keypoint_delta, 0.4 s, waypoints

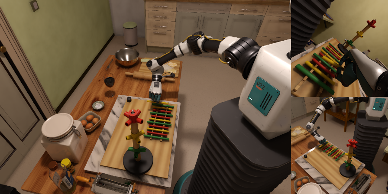R 48 862 853, -9 93 -35, -5 -36 -93, 1, tips 18 35 106, 18 56 108, 7 45 63, -10 43 56, -22 42 51. Base. Camera 1712, -2 69 73, 100 3 0

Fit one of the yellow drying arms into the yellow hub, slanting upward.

R414460392499496487504499496t501505498i501495497m500499500r500500500l501499500 B500500500
